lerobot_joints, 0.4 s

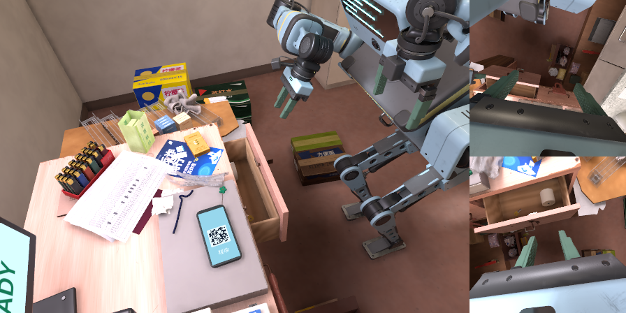R joints 157 25 -86 115 -89 94 -91, 506 -63 291, 44 -1 -90, -1 -100 1, 44. L joints 35 144 51 98 152 -106 47, 367 228 485, 0 0 -100, 0 100 0, 110. Torso joints 170. Camera 785 655 914, -11 -67 -73, -97 24 -8
{"right_j1.pos": 157.2, "right_j2.pos": 25.3, "right_j3.pos": -86.0, "right_j4.pos": 114.5, "right_j5.pos": -88.5, "right_j6.pos": 94.3, "right_j7.pos": -90.7, "right_grip.pos": 40, "left_j1.pos": 34.9, "left_j2.pos": 143.9, "left_j3.pos": 51.2, "left_j4.pos": 97.8, "left_j5.pos": 152.0, "left_j6.pos": -106.0, "left_j7.pos": 47.1, "left_grip.pos": 100, "t1.pos": 169.8}

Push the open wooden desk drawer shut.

{"right_j1.pos": 149.1, "right_j2.pos": 16.5, "right_j3.pos": -95.8, "right_j4.pos": 122.6, "right_j5.pos": -118.0, "right_j6.pos": 92.7, "right_j7.pos": -73.3, "right_grip.pos": 40, "left_j1.pos": 35.1, "left_j2.pos": 144.0, "left_j3.pos": 51.3, "left_j4.pos": 97.5, "left_j5.pos": 152.1, "left_j6.pos": -106.3, "left_j7.pos": 47.0, "left_grip.pos": 100, "t1.pos": 167.8}
